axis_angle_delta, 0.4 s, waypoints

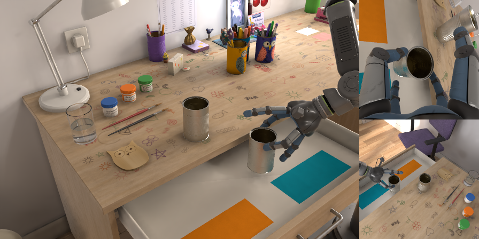R 262 -500 33, 7 -80 -59, -100 -9 0, 68, tips 0 -42 147, 93 0 144, 0 41 146, -93 0 144. Camera 1064 -589 625, -81 -15 -56, -16 99 -3

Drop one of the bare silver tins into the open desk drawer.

position: 0.0 0.1 -4.1; rotation: 0.47 -0.09 0.88 0.3; gripper: 5.3; thumb: 0.0 1.2 -0.3; index: 0.0 0.0 0.0; middle: 0.0 -1.6 -0.4; ring: 0.0 0.0 0.0
